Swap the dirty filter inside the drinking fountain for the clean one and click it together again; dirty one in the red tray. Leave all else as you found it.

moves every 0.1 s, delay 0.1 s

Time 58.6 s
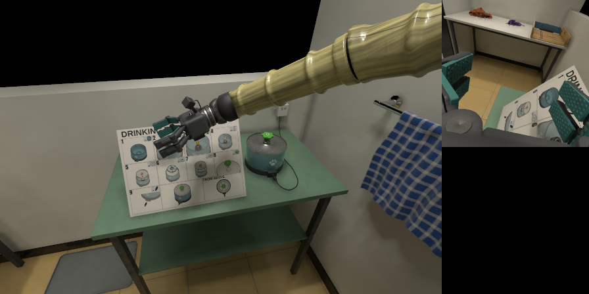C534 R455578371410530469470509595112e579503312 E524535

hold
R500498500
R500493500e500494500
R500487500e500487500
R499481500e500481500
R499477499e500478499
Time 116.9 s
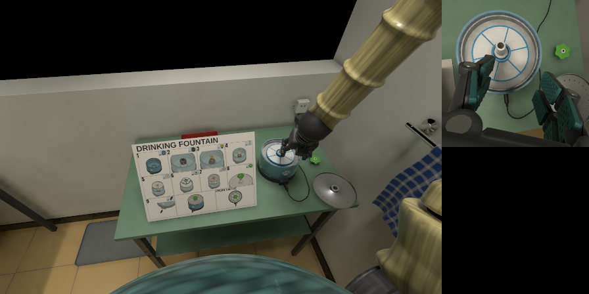C546 R569640378510590542597500476066e584474321 E487546

R543520477500515499500e541518503
R547523485500515499500e538522505
R549524492500515499500e535523505
R549524498500514499500e532523505
R548523500500512499500e530523505
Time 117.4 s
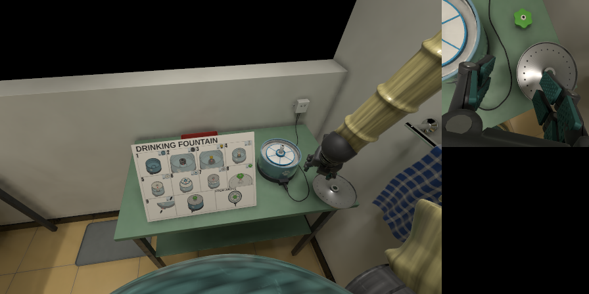C546 R594651365522590537586500449066e606483321 E487546

R546522501500510499500e528521503
R542521500500508499500e526520501
R530516498500506499500e521516500
R518510497e515511499
R508504497e507505500
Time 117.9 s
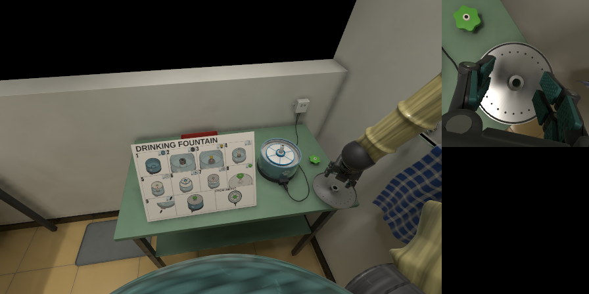C546 R617663364529590532576500435066e621494321 E487546

Re502502500
hold
hold
R500500500
R499500500
hold
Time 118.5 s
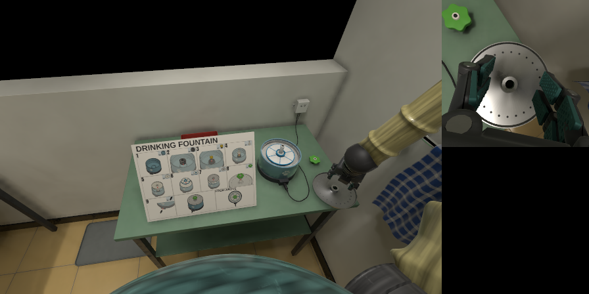C546 R619664364529590532575499434066e623496321 E487546

hold
R499500501
hold
hold
hold
R500504500
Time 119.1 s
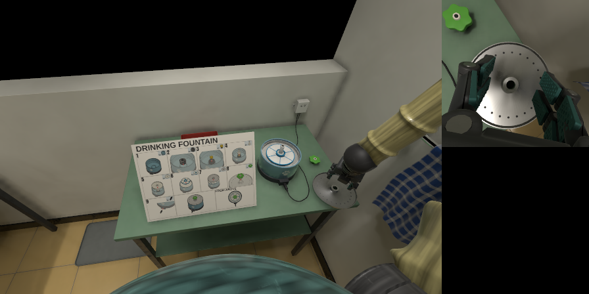C546 R619664364529590532575499434066e623496322 E487546

R502511501
R503519503e512520509
R503524503e514524511
R502521502e513522508
R501514500e510516504
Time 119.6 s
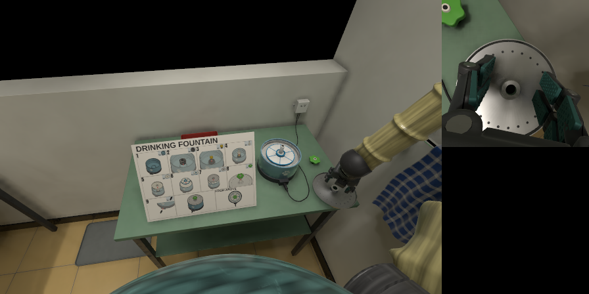C546 R620672365529590532575499434066e627504325 E487546

R500506498e506508501
R499501499e502502500
hold
R499500500500500500460
R499500500500500500460
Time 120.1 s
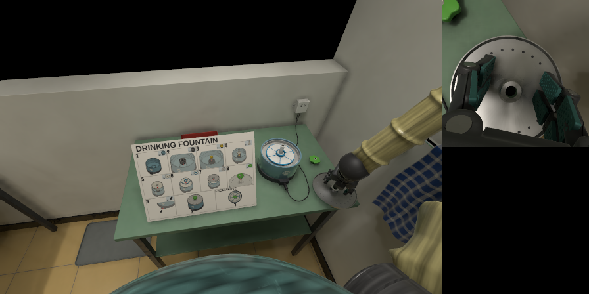C546 R620676365529590532575499434066e630508326 E487546

R499499500500500500460
R500499500500500500460
R500499500500500500469
hold
hold
hold
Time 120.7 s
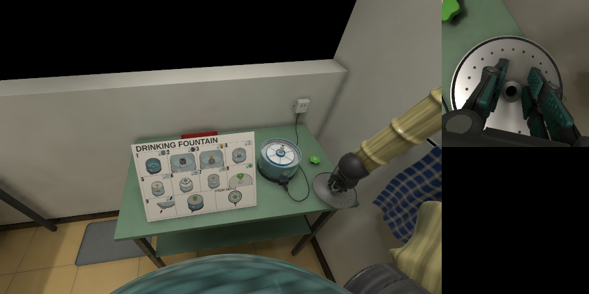C546 R620676365529590532575499434030e630508327 E487546

hold
R499499499
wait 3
R499490500
R498480500500499500500
R495467501500496500500e480466487
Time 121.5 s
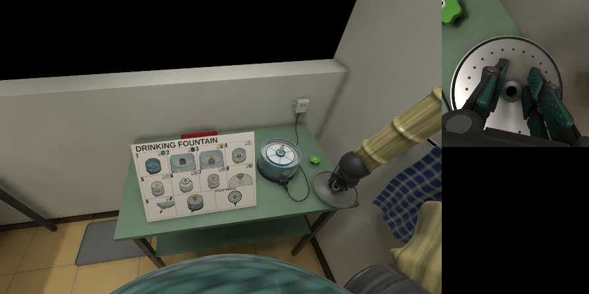C546 R620673365529590532575499434030e629506325 E487546

R491456504500494500500e469456484
R485451508500492500500e459451483
R478451511500490500500e453453484
R472456515500488500500
R466460519500487500500
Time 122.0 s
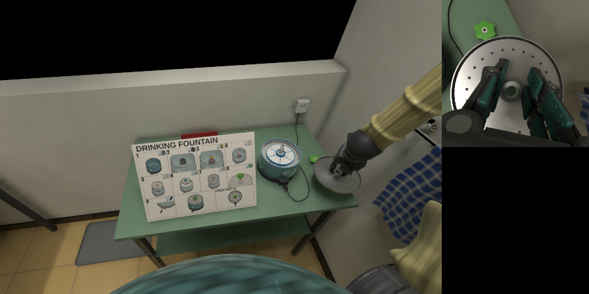C546 R614652369524590536583500444030e612484317 E487546

R461467522500487500500
R457472524500487500500
R455478525500487500500
R453482526500487500500
R451487526500487500500
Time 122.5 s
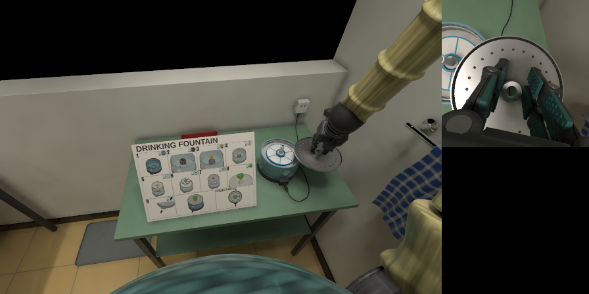C546 R590634382515590541595499468030e587470315 E487546

R451491526500488501500
R454499525500491501500
R460506523500493501500e475508518
R472513515500495501500e490512518
R486514507501497500500
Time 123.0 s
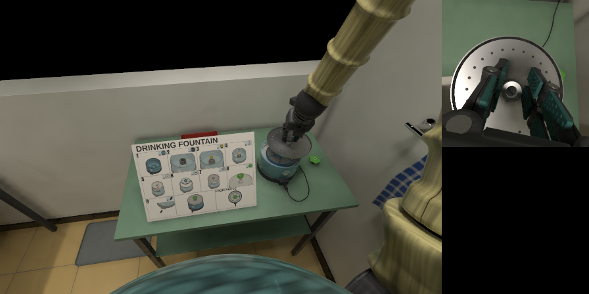C546 R566633395507590542599499485030e566470321 E487546

R496508502
R500502500
hold
hold
R499507500
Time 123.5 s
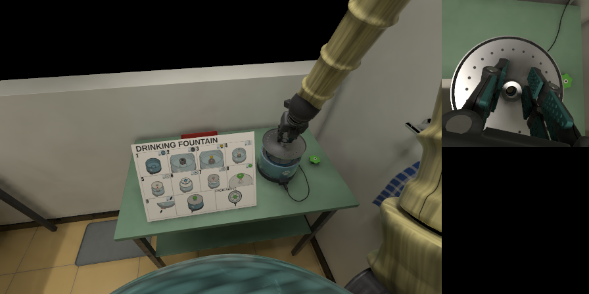C546 R564636396506590543599499487030e567473325 E487546

R500514500
R501522500
R501525499
R500521499
R499514499500500501500
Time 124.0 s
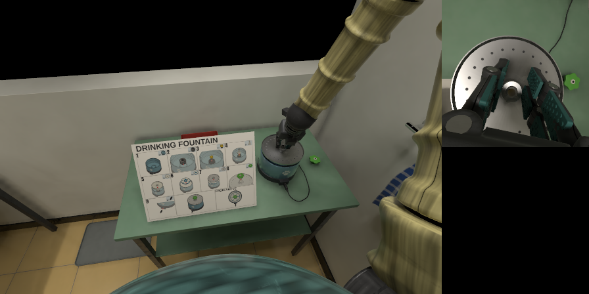C546 R564646396506590543599499487030e574480332 E487546

R499506499
hold
R500500500
hold
R499500500
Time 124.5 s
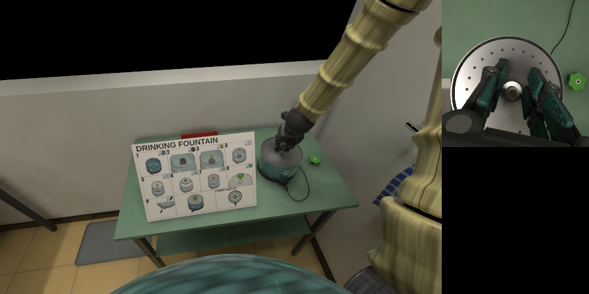C546 R564649396506590543599500487030e578483335 E487546

hold
R499500500500500500535
hold
hold
hold
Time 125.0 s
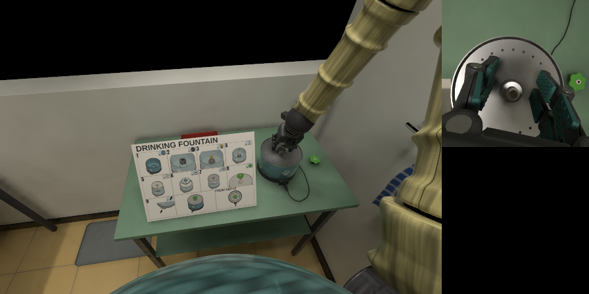C546 R564649396506590543599500487056e578483335 E487546

hold
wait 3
R501494504
R504489511501500499500
R509485522502501499500
R516485532503503499500e489496499
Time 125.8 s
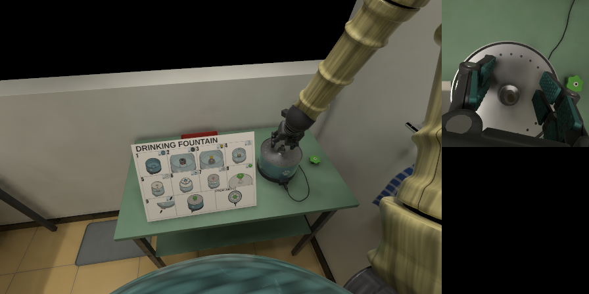C546 R565647398506590544599500487065e576482334 E487546

R526486537505504499500e499500501
R535490534506504499500
R543495520507504499500
R548502505508505498500
R547510490508505498500e566518490
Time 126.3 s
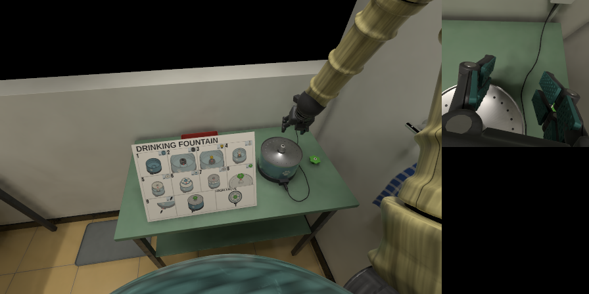C546 R581641414511586551598499481065e582483333 E487546

R543518481508505498500
R538526477507505498500
R533531477506505498500
R527535482506504498500e552541498
R521536487505503499500e542541502
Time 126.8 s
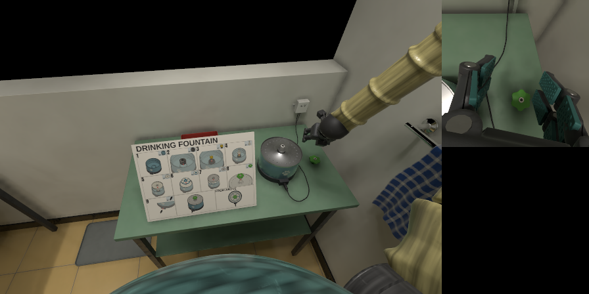C546 R603652406519578560596499471065e617497328 E487546

R514529493
R508518497501501500500
R502509498
hold
hold
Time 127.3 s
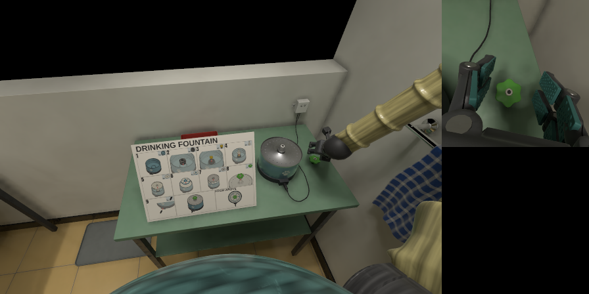C546 R610666402521575563595500468065e630512329 E487546

hold
R499500500
hold
R499502501
R500507501
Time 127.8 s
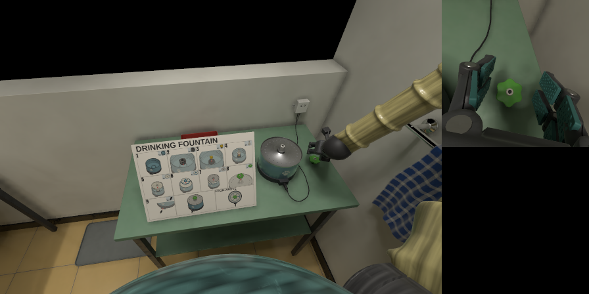C546 R610666402521575563595500468065e630512330 E487546

R501514502
R502521503
R501523503e505522510
R500518501e504518508
R499509500e503511504
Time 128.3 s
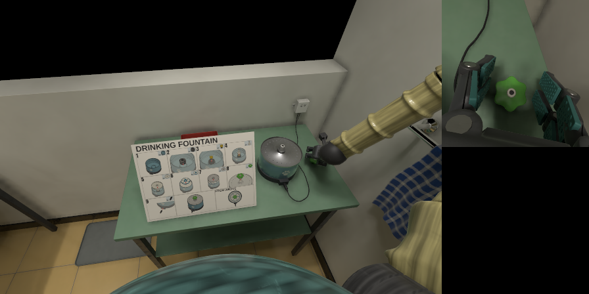C546 R611675403521575563595500468065e632520333 E487546

R500503498e502504501
R500500499
hold
R499499500500500500460
R499499499500500500460
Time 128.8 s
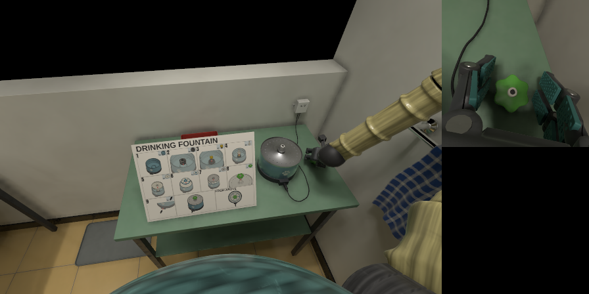C546 R611677403521575563595500468065e633523335 E487546

R499499499501500499460
R500500500501500499460
R500500500500500500490
R500500500500500500490
R499500500500500500490
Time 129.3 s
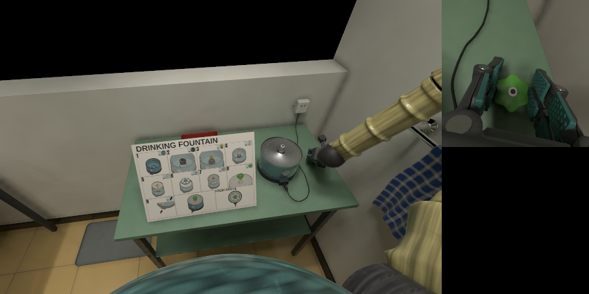C546 R611677403522574563595500468045e633523335 E487546

hold
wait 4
R499492500
R499483499500499500500
R497469499500498500500e492471487
R493459499500497500500e487461484
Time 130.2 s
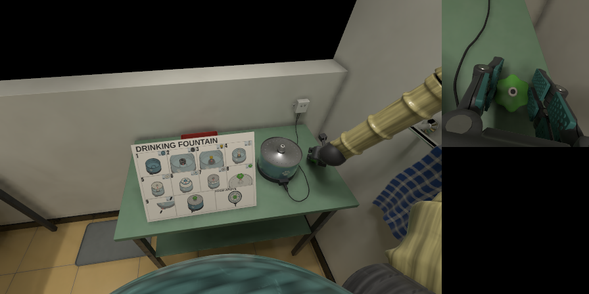C546 R610674403521575563595500469045e633520333 E487546

R487453498499496500500e482456481
R482451497500495499500e479455480
R475454495500494499500e476457481
R467459495500493500500e474462484
R460465494500493500500
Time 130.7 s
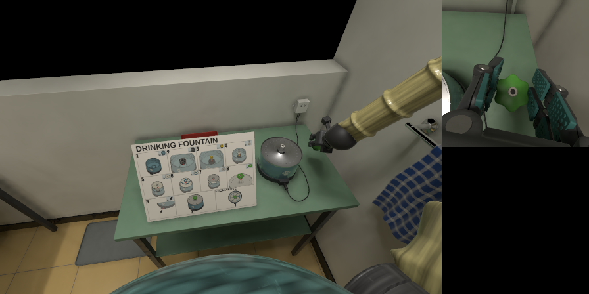C546 R603650402515575565597499477045e624498323 E487546

R455471493500493500500
R451478492500493500500e472479499
R450485491500494500500e470483504
R452492492500495500500e473490509
R456498492500496501500e477496512
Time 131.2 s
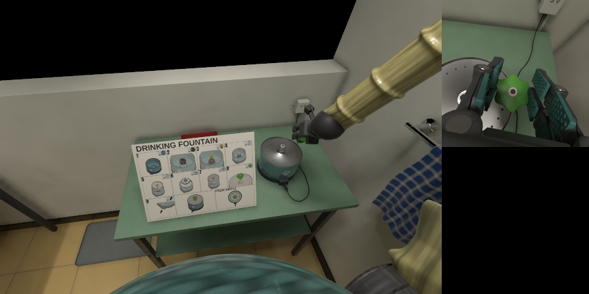C546 R578635398508574566599499489045e608484320 E487546

R468505495500497501500e486502513
R482508497e495507512
R493506499e501506506
Re502502502
hold
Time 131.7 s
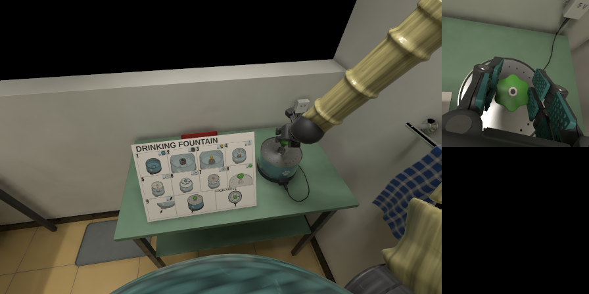C546 R564637395505574567600500494045e600485326 E487546

hold
hold
hold
R500500500
R501501500
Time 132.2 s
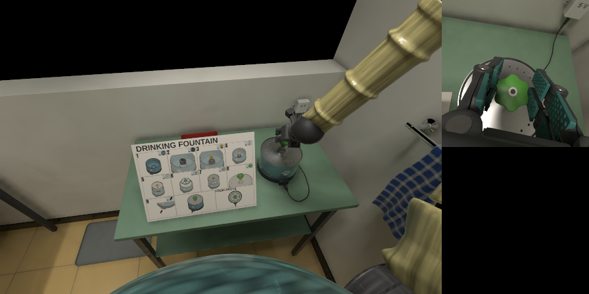C546 R564637395504574567600500494045e601485326 E487546

hold
hold
hold
hold
R499503499
R499508499
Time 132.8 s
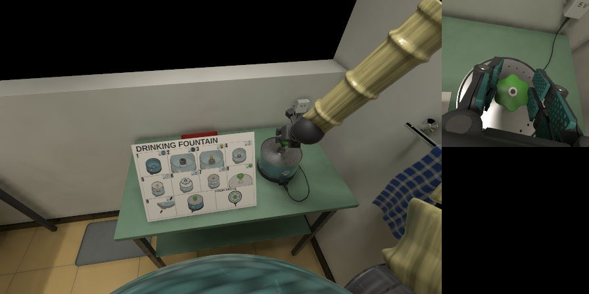C546 R564638396504574567600500494045e601485327 E487546

R499509500
R499508500
R500505500
hold
hold
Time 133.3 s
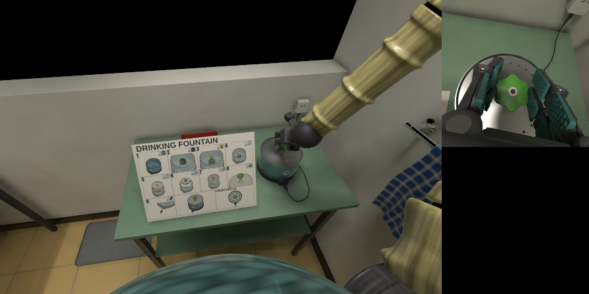C546 R564641395504574567600500494045e603489329 E487546

R500506501
R500510501
R500513501
R500514502
R500511501
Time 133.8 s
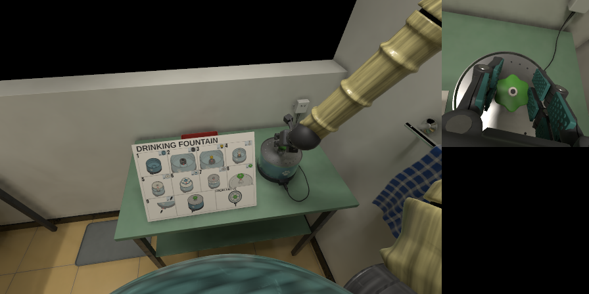C546 R564643396505574567600500494045e604491332 E487546

hold
hold
R501508501
R500505501
R500502500
R500499500
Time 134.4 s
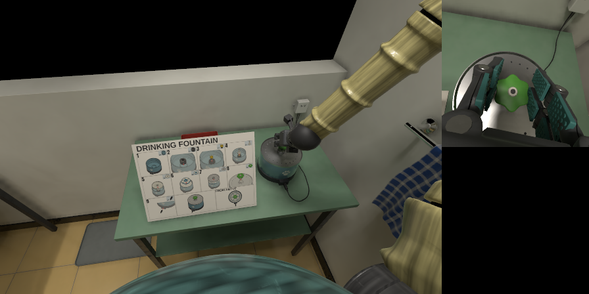C546 R564643396504574567600500494045e604491332 E487546

R500498500
hold
hold
R500499499500500500521
hold
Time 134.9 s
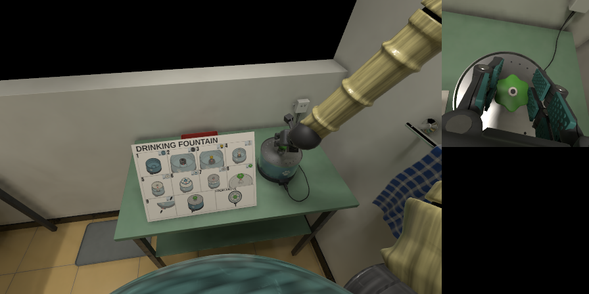C546 R564643395504575567600500494045e604491330 E487546

R500499499
hold
R499495500e493493497
R499487500e490486490
R499474498500499499511e490476479
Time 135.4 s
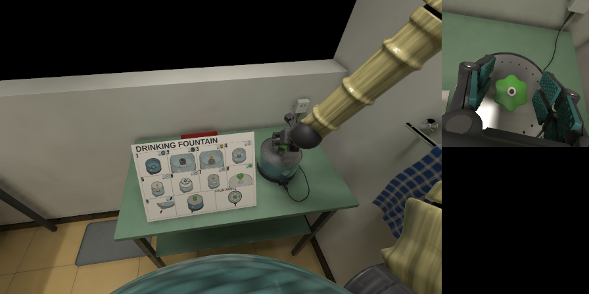C546 R564642395504575566600500494066e603489330 E487546

R499461494e486466467
R499453491500500500533e481459457
R498452488
R498458488500501500524
R499470491
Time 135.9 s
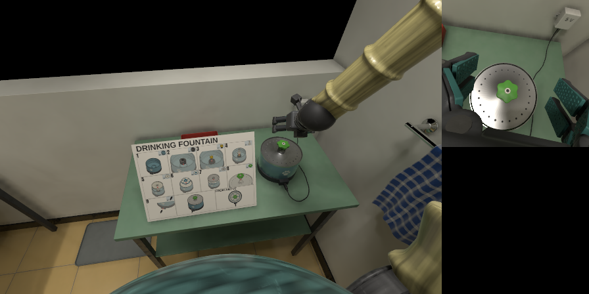C546 R563619391504574567600500495105e596471311 E487546

R500483495
R501494499
hold
hold
hold
